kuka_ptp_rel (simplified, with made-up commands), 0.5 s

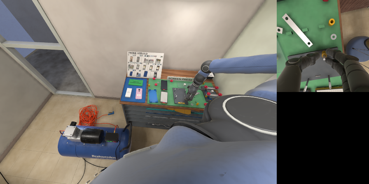R joints 67 95 -103 108 -55 -9 -31, 400 -732 63, 1 0 -100, -66 75 -1, 16, tips 0 -20 176, 15 18 178, -15 18 178. Torso joints 929. Base. Head -28 52. Camera 120 -47 878, 54 -28 -79, -47 -88 -1

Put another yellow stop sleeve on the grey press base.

PTP_REL {A1 6.59, A2 6.39, A3 -1.55, A4 2.65, A5 -5.07, A6 1.12, A7 11.68}
GRIP(16.3)
SET_middle({middle_x 0.0, middle_y 1.5, middle_z 0.1})
